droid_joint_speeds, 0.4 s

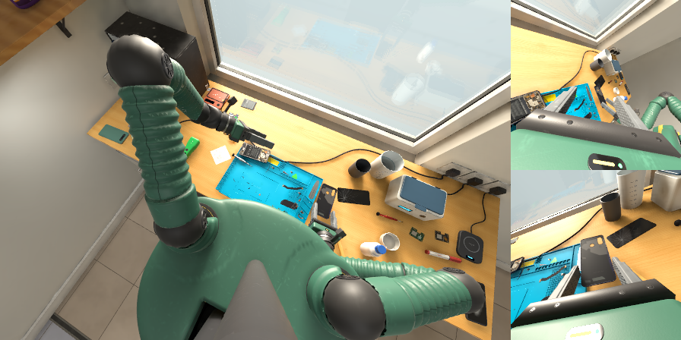R joints 65 101 13 144 140 86 -55, 339 -186 58, 82 7 -57, 0 -99 -12, 72. L joints 31 40 4 122 68 63 67, 442 140 261, 24 -84 -49, -56 -53 63, 84. Torso joints 709. Camera 84 23 920, 33 15 -93, 41 -91 0

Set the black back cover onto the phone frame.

[0.15, 0.04, 0.29, 0.00, 0.09, -0.23, 0.44, 0.42, -0.11, 0.22, 0.08, -0.07, 0.23, -0.09, 0.32, 0.24, 0.000]
